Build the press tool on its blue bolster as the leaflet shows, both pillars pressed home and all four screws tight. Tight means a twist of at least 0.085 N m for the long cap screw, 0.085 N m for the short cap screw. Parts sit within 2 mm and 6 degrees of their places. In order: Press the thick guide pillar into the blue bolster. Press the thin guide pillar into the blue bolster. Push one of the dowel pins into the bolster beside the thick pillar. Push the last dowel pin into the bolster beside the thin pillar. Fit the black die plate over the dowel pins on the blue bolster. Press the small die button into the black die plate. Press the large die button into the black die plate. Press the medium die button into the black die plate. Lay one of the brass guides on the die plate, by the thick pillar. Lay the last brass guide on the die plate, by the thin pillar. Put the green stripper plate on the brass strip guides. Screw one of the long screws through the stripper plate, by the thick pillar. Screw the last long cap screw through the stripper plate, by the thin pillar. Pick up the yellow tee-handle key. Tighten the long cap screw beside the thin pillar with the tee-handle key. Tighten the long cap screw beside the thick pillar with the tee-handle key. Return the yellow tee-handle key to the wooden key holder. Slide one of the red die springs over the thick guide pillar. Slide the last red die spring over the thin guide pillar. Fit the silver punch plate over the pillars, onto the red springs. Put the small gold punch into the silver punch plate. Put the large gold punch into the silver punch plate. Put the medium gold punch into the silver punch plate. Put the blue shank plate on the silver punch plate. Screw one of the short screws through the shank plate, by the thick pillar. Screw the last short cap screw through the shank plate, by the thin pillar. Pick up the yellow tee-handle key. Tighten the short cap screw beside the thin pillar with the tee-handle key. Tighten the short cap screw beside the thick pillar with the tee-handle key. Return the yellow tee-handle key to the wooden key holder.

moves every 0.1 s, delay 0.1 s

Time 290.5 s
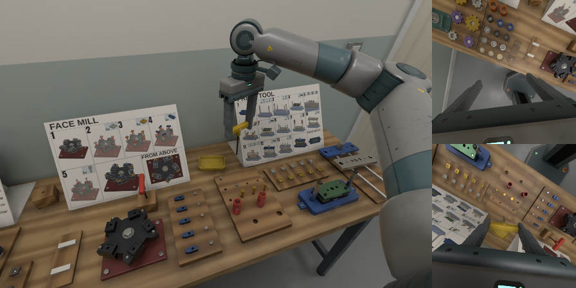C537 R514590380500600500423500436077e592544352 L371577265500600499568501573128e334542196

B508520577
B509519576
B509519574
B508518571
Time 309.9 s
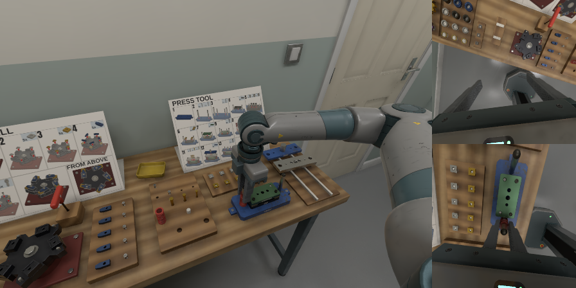C537 R519637354500600500537500407024e604565347 L371579265500600499568500573128e334543196

R501500499
hold
hold
R501499499500500500511
hold
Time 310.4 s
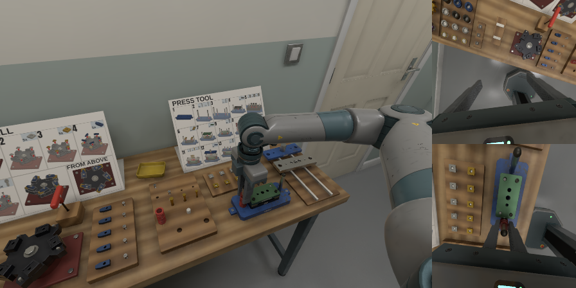C537 R519637354500600500537500407036e604565347 L371579265500600499568500573128e334543196

hold
hold
R500492500
R500479500
R500464499
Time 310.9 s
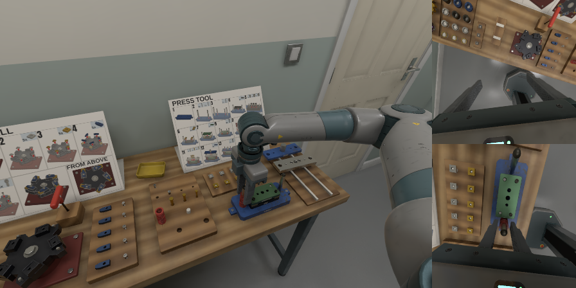C537 R519635354500600500537500407035e604564347 L371579265500600499568500573128e334543196

R501452499
R490453496
R469464492e467480517
R450481488
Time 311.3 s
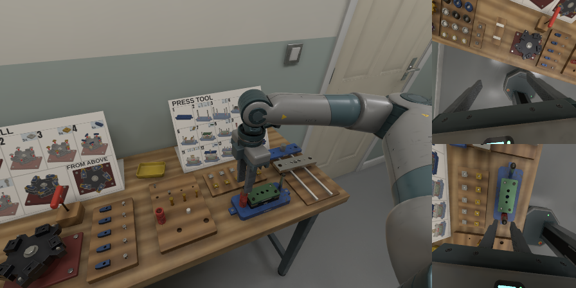C537 R515619353499600500537500407035e600557350 L371578265500600499568501573128e334543196

R439495485
R436504484500500500505
R435507483
R436508484e432504516
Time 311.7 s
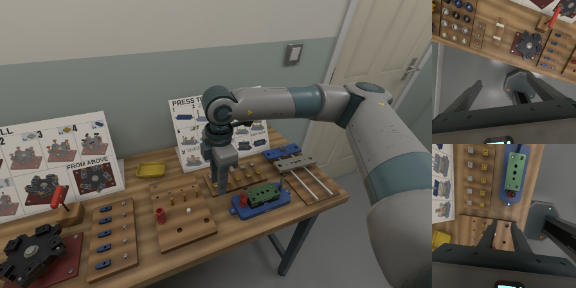C537 R493619347500600500537500407040e577556359 L371579265500600499568501573128e334543196

R436509484e430503511
R436510484
R436510484
R443511486
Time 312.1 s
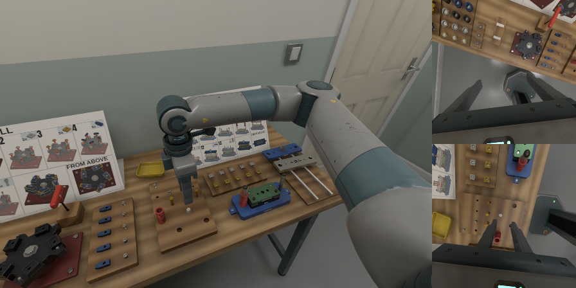C537 R469622342501600500537500407040e551557362 L371578265500600499568500573128e334543196

R454512488
R469512492
R481511495
R491509497
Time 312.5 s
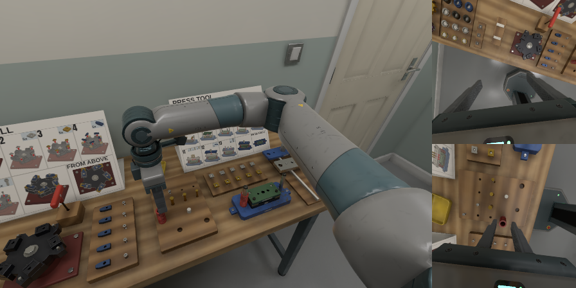C537 R455627339500600500537500407040e537560361 L371578265500600499568500573128e335543197

hold
R500501499
hold
hold
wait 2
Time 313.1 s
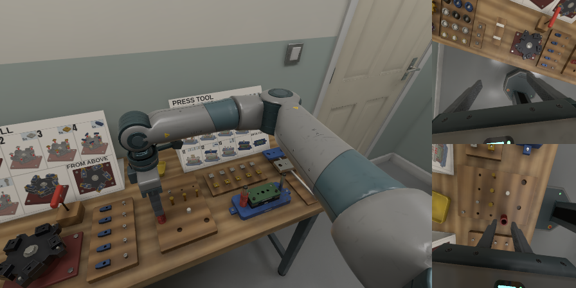C537 R454628338500600500537500407040e536561361 L371578265500600499568500573128e334543196

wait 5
R502505500
R503511500
R502519500
R502523500
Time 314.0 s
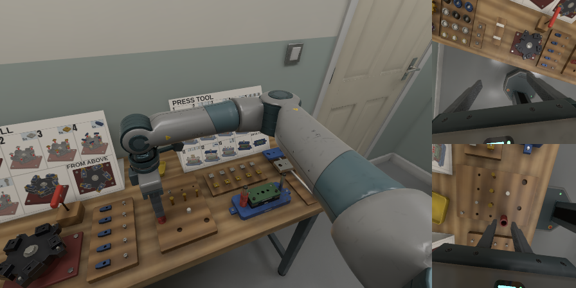C537 R454632339500600500537500407040e536563361 L371578265500600499568500573128e334543196

R502519499
R501512499
hold
R501501499
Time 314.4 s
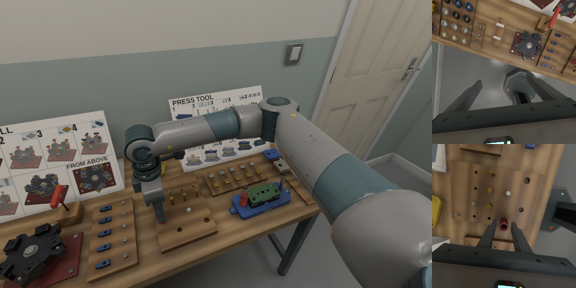C537 R454637338500600500537500407040e536567361 L371578265500600499568500573128e334543196

hold
R501499500500500500460
hold
hold
hold
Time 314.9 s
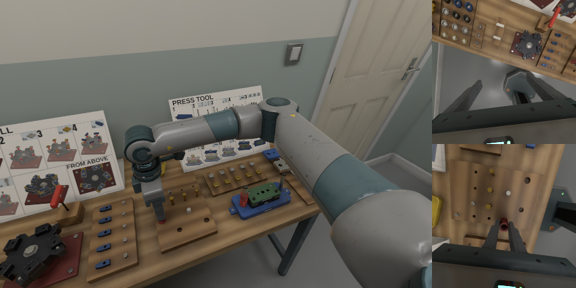C537 R454637339500600500537500407025e536567361 L371578265500600499568500573128e334543196

hold
hold
R502485499
R504471500
R518462504
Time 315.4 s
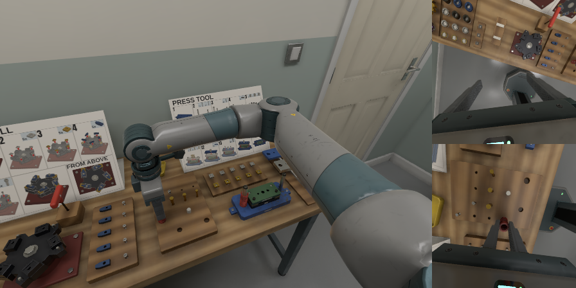C537 R454633338500600500537500407025e537564361 L371578265500600499568500573128e334543196

R535463509e533476504
R549467514e549479504
R556472516e557483501
R559477516e559488498
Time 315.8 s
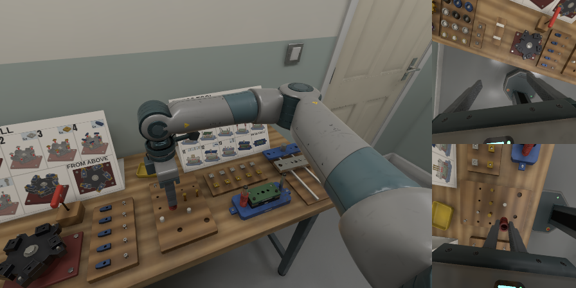C537 R469621343499600500537500407025e552557362 L371578265500600500568500573128e334543196

R560479516e558488494
R560479516
R560479516
R560478516
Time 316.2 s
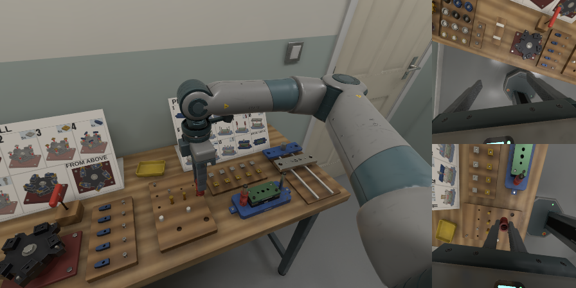C537 R490612349499600500537500407025e575551359 L371577265500600500568500573128e334542197

R560480516
R561483516
R561486516e555495476
R561490517
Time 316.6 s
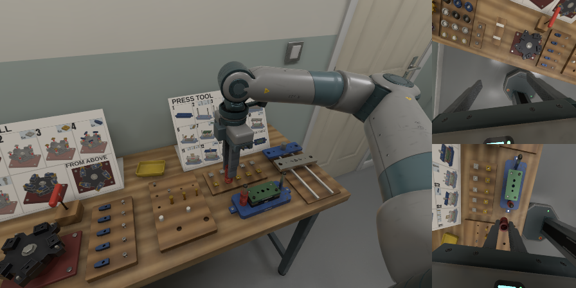C537 R512606355499600500537500407025e597550351 L371577265500600499568500573128e334542197

R562494517
R563498517
R563499517
R561500517
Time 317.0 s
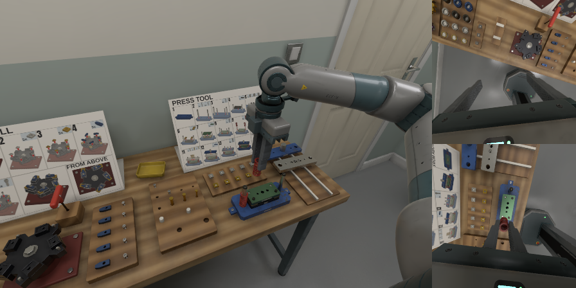C537 R534606362499600500537500407025e616552339 L371578265500600499568500573128e334543196

R558502516
R548507512
R535511509
R519513505
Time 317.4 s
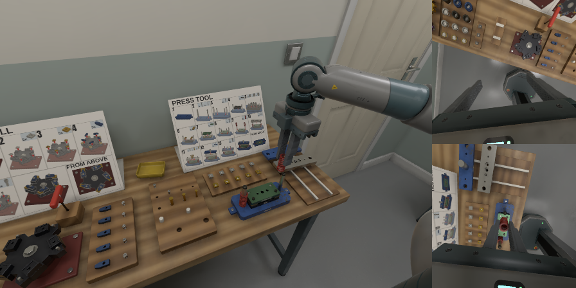C537 R552608367499600500537500407025e627554329 L371578265500600499568500573128e334543197

R507513502
R501508499
R500503499
hold
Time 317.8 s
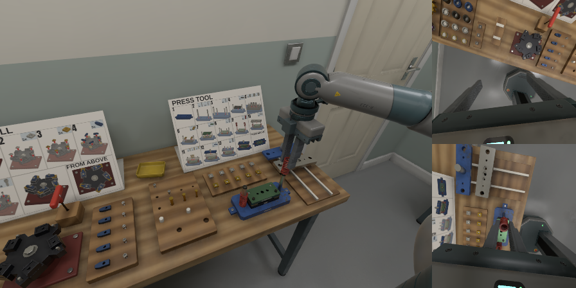C537 R554612367500600500537500407025e629556328 L371578265500600499568501573128e334543196

hold
hold
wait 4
R499499498
hold
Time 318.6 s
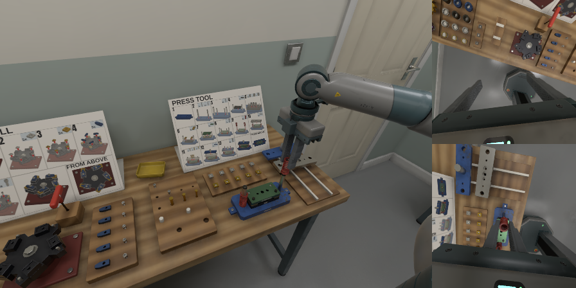C537 R554612367500600500537500407025e629556328 L371578265500600499568501573128e334543196

hold
hold
R500501499
R500504499
R500507499
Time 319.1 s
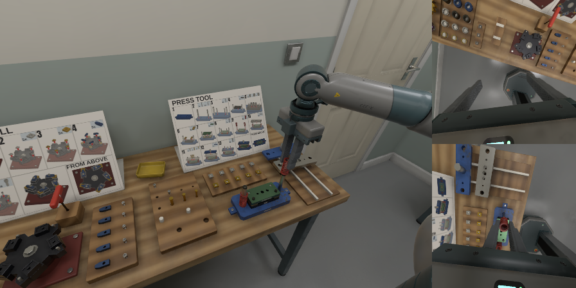C537 R554613367500600500537500407025e628556328 L371578265500600499568501573128e334543197

R500509499
R500512499
R500517499e500501500 Le500500501
R500523499
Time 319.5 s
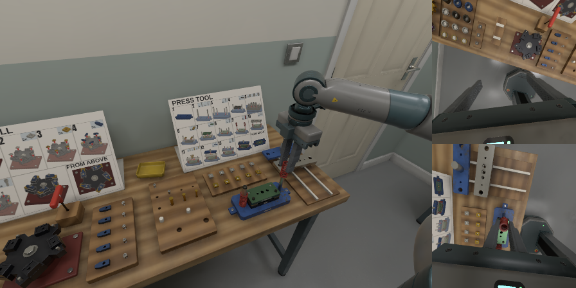C537 R554617367500600500537500407025e629557328 L371578265500600499568501573128e334543196

R501528499
R501530499
R501531499
R500528499
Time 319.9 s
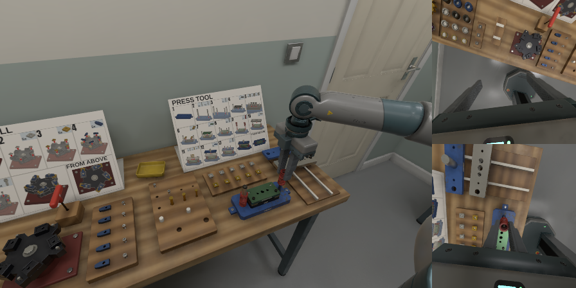C537 R554628367500600500537500407025e629559327 L371578265500600499568501573128e334543196

R500524499
R500518499
R500512499
R500506499
